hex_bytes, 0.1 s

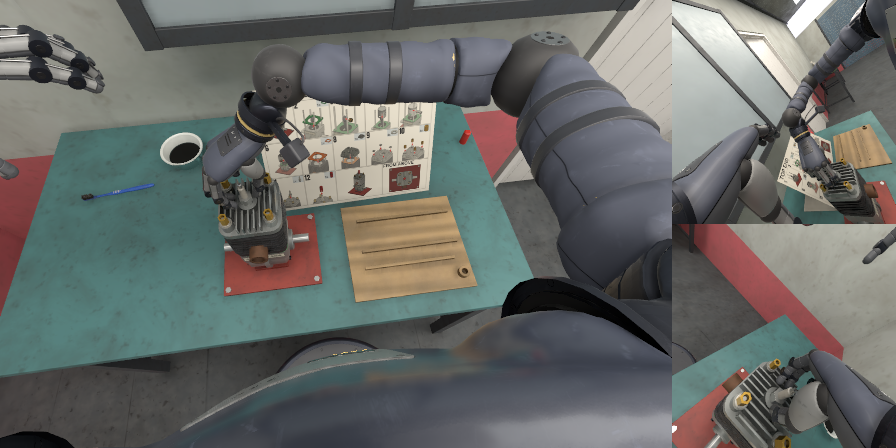R -160 470 293, 0 100 0, -93 0 -38, 28, tips 15 25 125, 24 69 125, 6 69 125, -10 40 66, -21 39 60. L -294 250 237, 36 90 22, -78 43 -46, 96, tips 15 23 117, 21 -116 117, 4 -117 119, -12 -118 115, -28 -114 94. Base. Head -16 63. Camera 731, 0 89 45, 100 0 0

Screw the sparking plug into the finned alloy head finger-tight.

800800800800800800BE48018267FA8037EC7F68007E5800800800800800800800800800800800800800000800800800800800800800800800800800800800800800800800800800800
